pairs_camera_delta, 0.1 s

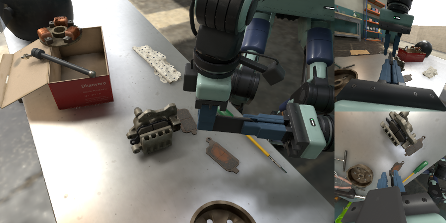R 72 13 504, -1 68 74, 12 -73 67, 20. L 155 25 507, -99 -10 7, 13 -73 67, 8. Camera 529, 1 -67 -74

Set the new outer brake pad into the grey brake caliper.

R: position x=+0 y=+0 z=+0 grip=-7 | L: position x=+0 y=+0 z=+0 rotation rx=+0.0 ry=-0.1 rz=+0.1 grip=-8
